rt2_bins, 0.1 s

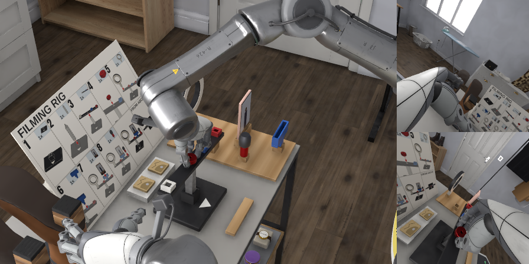R 604 -17 158, 1 1 -100, -8 -100 -1, 22, tips 15 31 134, 27 68 136, 7 70 135, -11 44 64. L 618 348 330, 45 -78 -43, -83 -54 12, 104, tips 9 10 133, 25 -112 135, 6 -113 135, -11 -113 131. Base. Camera 249 894 1072, 26 -71 -65, -94 -35 0

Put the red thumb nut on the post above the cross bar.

0 128 129 129 128 128 87 236 128 128 128 128 129 129 128 128 128 128 128 128 128 128 128 128 128 128 0 128 128 128 128 128 128 128 128 128 128 128 128 128 128 128
